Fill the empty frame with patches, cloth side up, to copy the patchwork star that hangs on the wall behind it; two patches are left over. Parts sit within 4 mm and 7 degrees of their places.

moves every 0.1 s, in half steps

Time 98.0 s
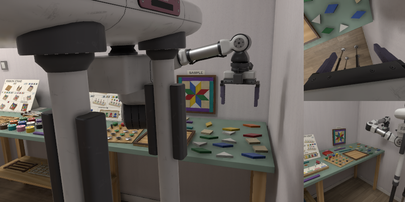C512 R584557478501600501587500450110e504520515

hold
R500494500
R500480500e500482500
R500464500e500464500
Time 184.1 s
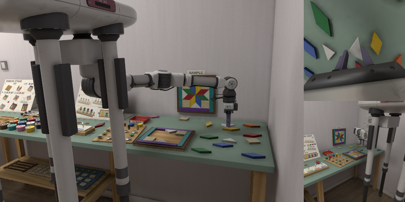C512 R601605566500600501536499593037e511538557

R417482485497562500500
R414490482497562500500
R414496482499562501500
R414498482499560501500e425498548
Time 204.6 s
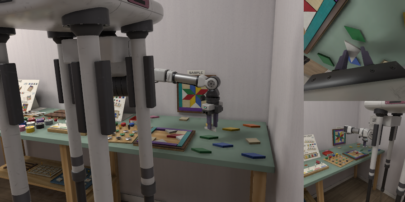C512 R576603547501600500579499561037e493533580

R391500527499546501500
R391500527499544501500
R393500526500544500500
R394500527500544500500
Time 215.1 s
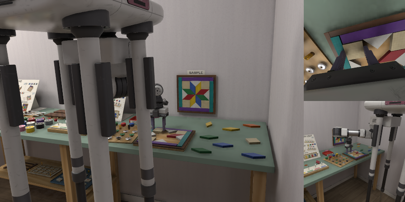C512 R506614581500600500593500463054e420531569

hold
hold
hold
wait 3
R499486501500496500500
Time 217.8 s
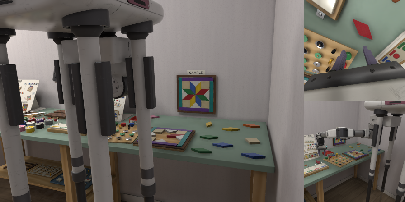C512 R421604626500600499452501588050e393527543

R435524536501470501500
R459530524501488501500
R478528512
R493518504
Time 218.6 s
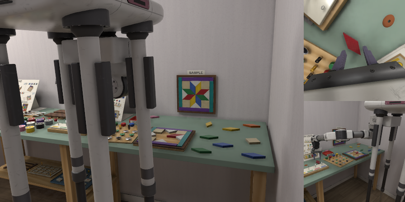C512 R411611631500600500440500580050e394531545

R497508497
R495516491
R492520488500498500500
R492520491
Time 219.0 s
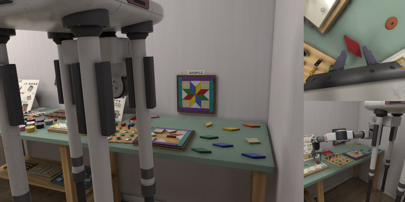C512 R410614629500600500440500580050e394533544

R496524496
R499524499
R501516499
R500506500
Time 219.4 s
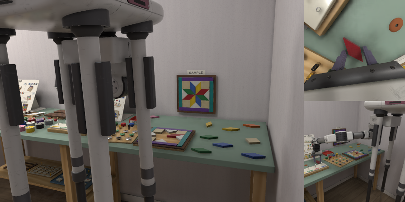C512 R409617629500600500440500580050e394535544

hold
R500500500500500500486
R500500500
hold
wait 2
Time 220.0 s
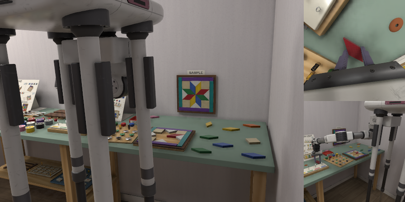C512 R409617629500600500440500580038e394535544

hold
R500500500500500500495
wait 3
R500486500
R501468499500502500500
R509442495500510500500
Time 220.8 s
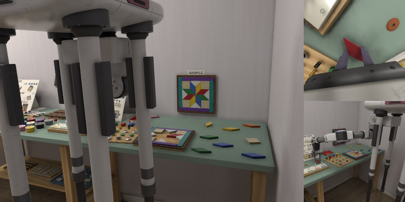C512 R410613629500600500440500580037e393533543

R520430484500520500500
R548440464500526500500e485464473
R573464443499528499500e484478471
R589484434499528499500
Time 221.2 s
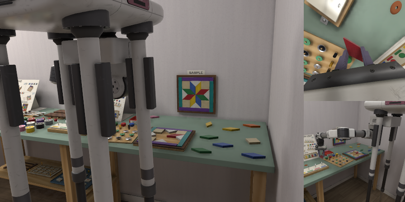C512 R421603621500600500456500590037e391526539

R592492431499528499500
R593498430499528499500
R590500430500528500500
R590500433500528500500
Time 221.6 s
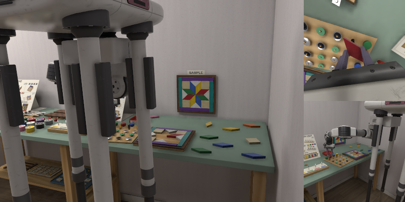C512 R439603606499600500475499597037e389523535

R592500431499528499500
R592500431499528499500
R592498431499528499500
R590498433500528500500
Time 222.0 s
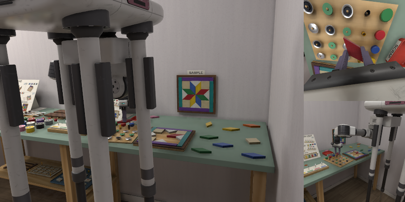C512 R456603594500600500492500600037e391521537

R590500433500528500500
R589500431499528499500
R590500430499528499500
R592498431499528499500e534508551
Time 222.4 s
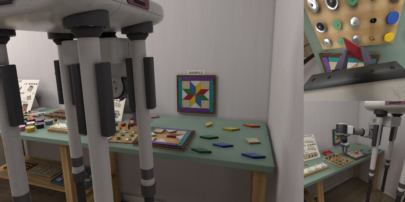C512 R475603580500600500512500599037e396520545

R590500433500528500500e545512560
R589502431500528500500
R586506434500526500500
R577512442499520499500
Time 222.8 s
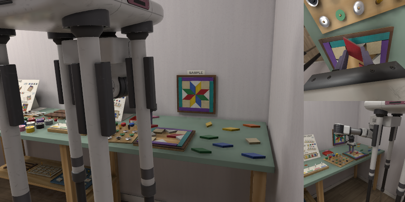C512 R495603565499600500533500594037e407522558

R563520453499514499500
R541524468
R523524481
R510516493
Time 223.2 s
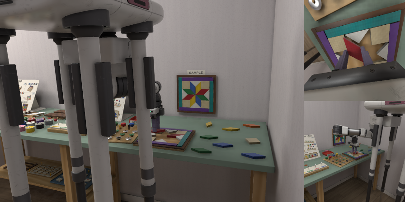C512 R503608559500600500537500593037e416526566

hold
hold
R500500500
R500502500
R500514500
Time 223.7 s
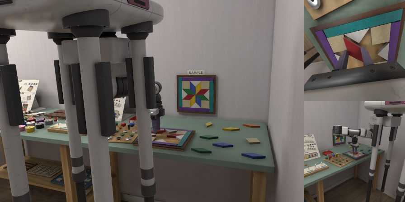C512 R503609559500600500537500593037e417526567

R499524499
R500526497
R501520499
R497514500
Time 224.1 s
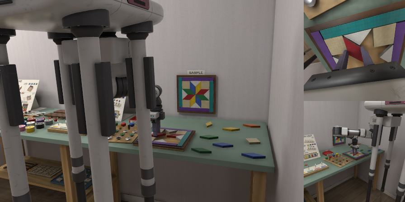C512 R503614559500600500537500593037e417529567

R494510500500500500510
R494506500500500500506
hold
hold
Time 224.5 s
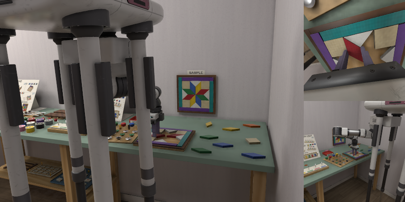C512 R502615559500600500537500593037e417530567

hold
hold
hold
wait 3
R500488500
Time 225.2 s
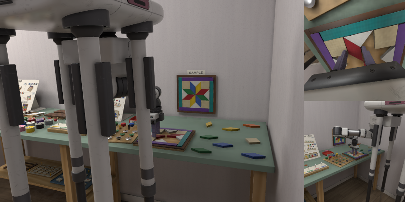C512 R502615559500600500537500593043e417530567

R503472500500496500507
R518454499500490500500
R541446497500482500500
R571460494500476500500
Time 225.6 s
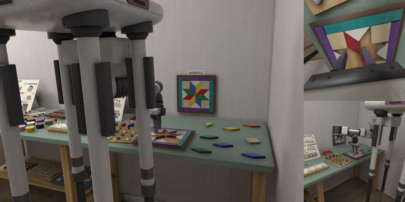C512 R506607558500600500531500595043e420526568

R595478494500474500500
R608494493500474500500
R611498493500474500500
R611500493500474500500e616520537
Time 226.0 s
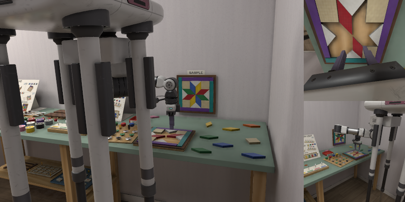C512 R527604557500600500513500599050e442527579

R608500493500474500500e612520527
R608502493500474500500
R608502493500474500500
R608506493500476500500
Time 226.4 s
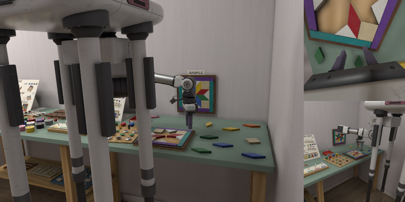C512 R550604556500600499494500600050e465531583

R604510494500476500500
R588518495501484499500
R570526495501490499500
R543530496
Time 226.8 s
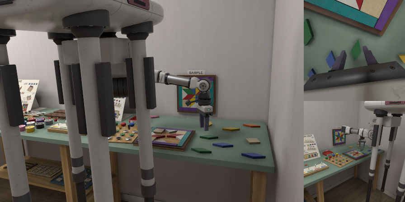C512 R568607554500600500482500598050e484534582

R521528499
R507518502
hold
hold
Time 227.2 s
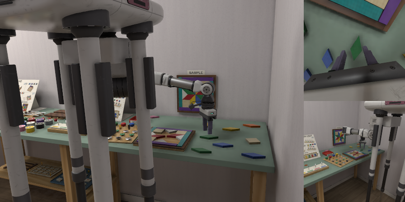C512 R571611554500600500481500598050e487536581

hold
R506508503
R511516506
R514522506
R510522505
